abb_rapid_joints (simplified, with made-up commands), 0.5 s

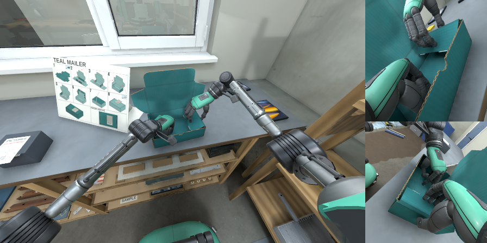R joints 58 31 -32 68 88 -93 -74, 559 -179 844, -2 12 -99, -8 99 12, 43, tips 15 17 124, 21 75 126, 4 75 125, -13 76 122, -28 78 109. L joints 41 20 -51 100 22 -53 18, 543 -52 795, 23 -17 -96, -76 59 -28, 0, tips 21 -44 80, 18 -46 123, 6 -43 75, -10 -41 66, -22 -39 60. Torso joints 210. Base. Head -12 36. Camera 155 -17 1261, 68 -16 -71, -20 -98 3
T_ROB_R: MoveAbsJ [58.2,31.5,-32.2,68.4,88.3,-93.4,-74.4], v10, fine, tool0;
T_ROB_R: g_MoveTo 43.5;
T_ROB_R: Set_thumb [14.8,16.8,124.5];
T_ROB_R: Set_index [21.2,75.1,125.6];
T_ROB_R: Set_middle [3.8,75.3,125.3];
T_ROB_R: Set_ring [-12.8,76.1,121.5];
T_ROB_R: Set_little [-28.0,78.1,109.4];
T_ROB_L: MoveAbsJ [41.1,20.3,-50.6,100.1,22.1,-52.9,18.5], v10, fine, tool0;
T_ROB_L: g_MoveTo 0.0;
T_ROB_L: Set_thumb [21.1,-44.2,80.1];
T_ROB_L: Set_index [17.6,-45.5,123.5];
T_ROB_L: Set_middle [5.9,-43.2,74.5];
T_ROB_L: Set_ring [-10.0,-40.6,66.3];
T_ROB_L: Set_little [-22.0,-39.1,60.1];
Set_torso [210.4];
Set_base [0.0,0.0,0.0];
Set_head [-11.6,36.3];

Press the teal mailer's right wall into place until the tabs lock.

T_ROB_R: MoveAbsJ [61.9,30.7,-41.3,73.4,75.2,-94.1,-66.7], v80, fine, tool0;
T_ROB_R: g_MoveTo 39.7;
T_ROB_R: Set_thumb [14.8,19.7,124.4];
T_ROB_R: Set_index [21.2,74.1,125.6];
T_ROB_R: Set_middle [3.8,75.3,125.4];
T_ROB_R: Set_ring [-12.8,73.1,121.5];
T_ROB_R: Set_little [-28.0,76.1,109.4];
T_ROB_L: MoveAbsJ [41.1,20.0,-50.8,99.3,22.1,-52.8,18.3], v10, fine, tool0;
T_ROB_L: Set_thumb [21.2,-44.3,80.0];
T_ROB_L: Set_index [16.7,-51.0,125.5];
T_ROB_L: Set_middle [5.8,-43.2,74.8];
T_ROB_L: Set_ring [-10.4,-40.4,66.4];
T_ROB_L: Set_little [-22.2,-38.7,60.2];
